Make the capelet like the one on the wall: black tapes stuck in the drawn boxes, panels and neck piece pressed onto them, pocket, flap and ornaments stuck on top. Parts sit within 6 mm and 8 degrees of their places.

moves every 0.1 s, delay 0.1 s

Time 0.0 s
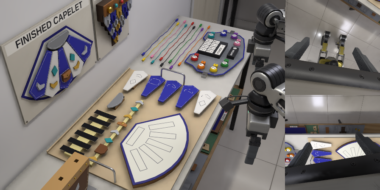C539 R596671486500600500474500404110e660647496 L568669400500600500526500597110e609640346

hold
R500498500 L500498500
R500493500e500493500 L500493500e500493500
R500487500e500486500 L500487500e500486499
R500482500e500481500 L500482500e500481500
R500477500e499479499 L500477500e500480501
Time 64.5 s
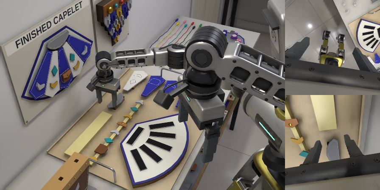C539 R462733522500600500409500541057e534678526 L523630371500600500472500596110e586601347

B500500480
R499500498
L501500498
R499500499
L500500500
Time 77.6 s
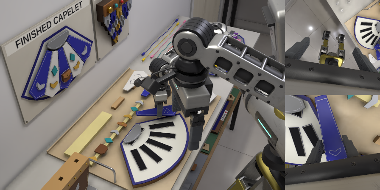C539 R512732502500600500496500600049e569668545 L520630378500600500479500598110e581601349

R480500436500539500500
R480500436500540500500
R481501436500540500500
R481500437500539501500
R483501443500535501500
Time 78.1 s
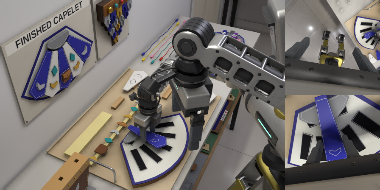C539 R500732463501600500570499572049e534686522 L520630378500600500479500598110e581601349

R486503451499530501500
R490505466499521500500
R494506481500512500500
R498504492
hold
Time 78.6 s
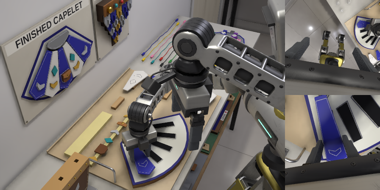C539 R494734444500600501593500538049e525690507 L520630378500600500479500598110e581601349

R500500500499500500500
hold
hold
R500504500
R500507500
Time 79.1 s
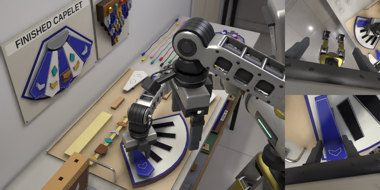C539 R494735443500600500593500538049e525690508 L520630378500600500479500598110e581601349

R500507500499501500500
R500506500
hold
R500502500500500500516
hold
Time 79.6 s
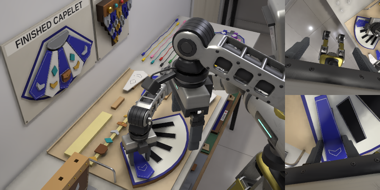C539 R494738443500600499593500537049e526692508 L520630378500600500479500598110e581601349

hold
hold
R500499501
R499496503501500500500
R498494504
R499495502
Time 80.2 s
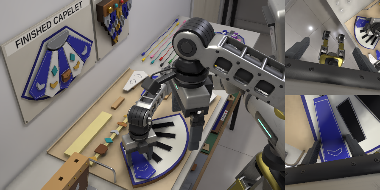C539 R494737444500600500593500537065e526691509 L520630378500600500479500598110e581601349

R500498501500500500460
R500500500500499500460
R500501500500499500463
R500503500
R500504500
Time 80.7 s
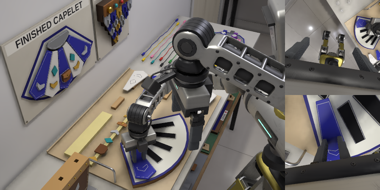C539 R494736445500600500593500537013e526691509 L520630378500600500479500598110e581601349

R500504500
hold
R501502500
hold
R502502501
hold
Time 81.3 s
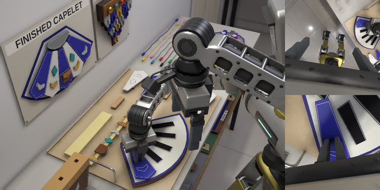C539 R494737445500600500593501538013e526691509 L520630378500600500479500598110e581601349

R503502501
hold
R503502501
hold
R503502501
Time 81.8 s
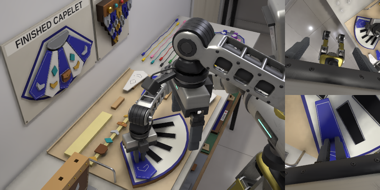C539 R494737445499600499593501537014e527691509 L520630378500600500479500598110e581601349

hold
R503502502
R503502502
R503502502
R503502502
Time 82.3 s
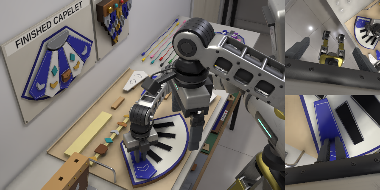C539 R495737445499600499593501538014e527691510 L520630378500600500479500598110e581601349

hold
R502502501
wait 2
R502497503501499499500
R505491508501496499500
R510489522500487500500
